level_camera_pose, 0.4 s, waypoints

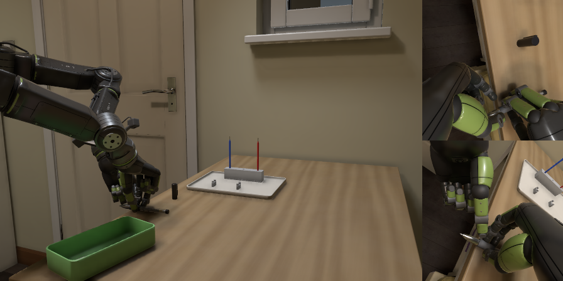R -183 303 859, -1 100 1, 43 -1 90, 6, tips 14 35 124, 24 56 124, 7 57 125, -10 43 56, -22 42 51. L -204 297 889, 33 43 -84, -32 -79 -53, 12, tips 15 -28 124, 15 -64 125, 7 -44 74, -10 -40 66, -22 -39 60. Base. Camera 317, 0 17 99, 100 2 0
R454576465499600501543499590006t500500500i500500500m500500500r500500500l500500500 L449574472533543416468421447012t500500500i500500500m500500500r500500500l500500500 B500500500

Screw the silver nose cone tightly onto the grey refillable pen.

R454578464499600501543500590000t504530487i497489495m498485493 L449575472537542417471420447003t500492498i501508498m500500498r500500498l500501499
